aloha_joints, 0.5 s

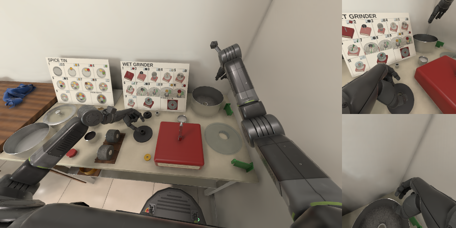R joints 68 8 -28 60 1 -88 72, 717 -198 211, 29 18 -94, 64 -77 5, 18, tips 16 31 123, 23 64 125, 6 64 125, -10 41 65, -21 39 59. L joints 10 53 -11 118 71 -59 32, 416 215 93, -9 -57 -81, -99 14 1, 28, tips 15 -17 125, 15 -77 125, 6 -43 74, -10 -40 66, -21 -39 60. Torso joints 306. Base. Head 7 47. Camera 87 11 575, 65 8 -75, 12 -99 0
[0.175, 0.933, -0.187, 2.064, 1.247, -1.024, 0.555, 0.29, 0.015, -0.017, 0.125, 0.015, -0.077, 0.125, 0.006, -0.043, 0.074, -0.010, -0.040, 0.066, -0.021, -0.039, 0.060, 1.195, 0.138, -0.493, 1.048, 0.025, -1.528, 1.253, 0.19, 0.016, 0.031, 0.123, 0.023, 0.064, 0.125, 0.006, 0.064, 0.125, -0.010, 0.041, 0.065, -0.021, 0.039, 0.059, 0.306, 0.000, 0.000, 0.000, 0.120, 0.819]

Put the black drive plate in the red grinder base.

[0.148, 0.924, -0.225, 2.043, 1.180, -0.991, 0.498, 0.29, 0.015, -0.017, 0.125, 0.015, -0.077, 0.125, 0.006, -0.043, 0.074, -0.010, -0.040, 0.066, -0.022, -0.039, 0.060, 1.209, 0.112, -0.482, 0.960, 0.004, -1.519, 1.310, 0.25, 0.015, 0.028, 0.124, 0.024, 0.066, 0.125, 0.006, 0.066, 0.126, -0.010, 0.041, 0.066, -0.021, 0.039, 0.060, 0.306, 0.000, 0.000, 0.000, 0.119, 0.819]
